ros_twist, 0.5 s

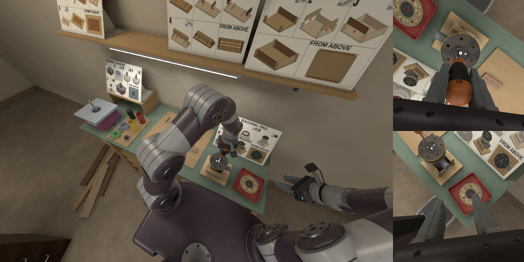R 324 -245 381, 33 47 -82, 82 -58 -1, 44. L 396 36 324, 1 0 -100, -35 94 0, 33. Base. Camera 9 30 975, 55 25 -80, 42 -91 0

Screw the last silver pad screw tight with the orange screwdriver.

right_twist: {linear: {x: 0.000, y: 0.000, z: 0.000}, angular: {x: 0.00, y: 0.00, z: 0.00}}
right_gripper: {position: 0.044}
left_twist: {linear: {x: 0.002, y: 0.001, z: 0.000}, angular: {x: 0.01, y: 0.00, z: -2.04}}
left_gripper: {position: 0.000}
cmd_vel: {linear: {x: 0.000, y: 0.000}, angular: {z: 0.000}}
